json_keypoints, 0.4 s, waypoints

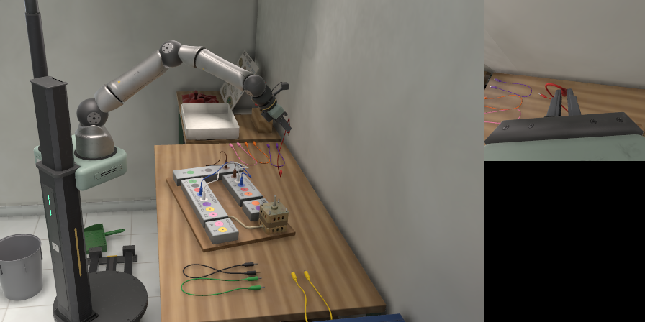R 477 -604 1128, 56 -32 -77, -48 -88 1, 11. Base. Camera -995 -1537 1805, 71 55 -43, 63 -77 5
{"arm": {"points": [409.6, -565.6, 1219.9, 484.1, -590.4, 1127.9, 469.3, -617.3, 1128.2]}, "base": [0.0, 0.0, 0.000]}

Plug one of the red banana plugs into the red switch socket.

{"arm": {"points": [295.4, -534.2, 1129.6, 367.2, -563.3, 1037.4, 357.1, -581.1, 1037.4]}}
